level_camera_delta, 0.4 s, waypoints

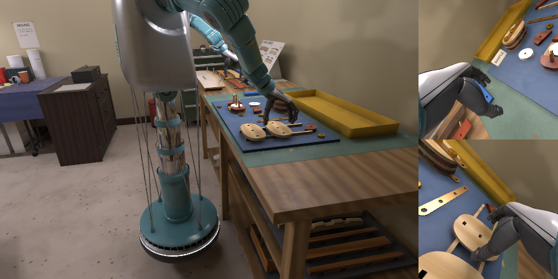R 246 345 902, 0 100 0, 99 0 17, 86, tips 15 -4 124, 21 97 125, 4 97 125. L 124 265 1445, 0 100 -1, -98 0 18, 64, tips 15 -7 125, 21 -86 126, 4 -86 125. Base. Camera 1266, -2 41 91, 100 5 0

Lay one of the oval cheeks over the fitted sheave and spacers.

R500525500500500500499t500500500i500501500m500501500 L500500500500500500501t500500500i500500500m500500500 B500500500
